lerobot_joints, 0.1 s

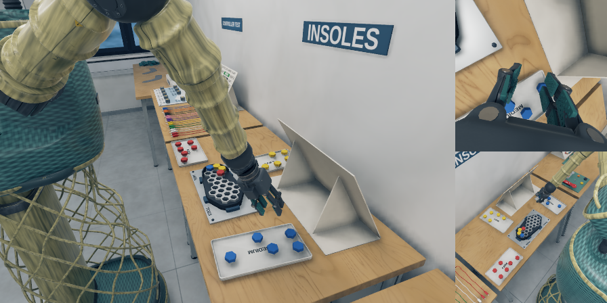R joints 131 50 5 120 41 28 -131, 658 -451 87, 45 -5 -89, 61 -71 35, 48. Torso joints 806. Base. Camera 329 -1034 641, 28 84 -47, 94 -34 -4
{"j1.pos": 131.3, "j2.pos": 50.2, "j3.pos": 4.8, "j4.pos": 119.6, "j5.pos": 40.7, "j6.pos": 28.2, "j7.pos": -130.9, "grip.pos": 43, "t1.pos": 806.4, "forward.pos": 0.0, "left.pos": 0.0, "turn_left.pos": 0.0}

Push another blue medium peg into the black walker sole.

{"j1.pos": 133.0, "j2.pos": 47.7, "j3.pos": 0.5, "j4.pos": 120.2, "j5.pos": 28.9, "j6.pos": 22.1, "j7.pos": -119.9, "grip.pos": 43, "t1.pos": 806.2, "forward.pos": 0.1, "left.pos": 0.0, "turn_left.pos": 0.0}
